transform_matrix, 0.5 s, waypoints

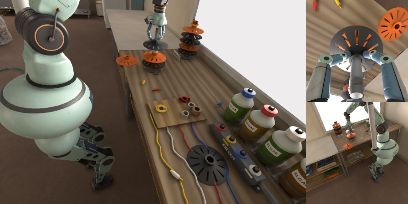R 518 140 997, 1 1 -100, 26 97 1, 35, tips 0 -26 146, 22 12 146, -22 12 146. Base. Camera 6 -614 1324, 44 60 -67, 85 -51 10
matrix: -0.965 0.261 0.009 0.518 0.261 0.965 0.010 0.140 -0.006 0.012 -1.000 0.997; gripper: 0.035; thumb: 0.000 -0.026 0.146; index: 0.022 0.012 0.146; middle: -0.022 0.012 0.146
base: 0.000 0.000 0.000

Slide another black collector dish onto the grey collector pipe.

matrix: -0.965 0.247 0.088 0.517 0.262 0.909 0.323 0.137 0.000 0.335 -0.942 0.998; gripper: 0.020; thumb: 0.000 -0.022 0.145; index: 0.020 0.012 0.145; middle: -0.020 0.010 0.145
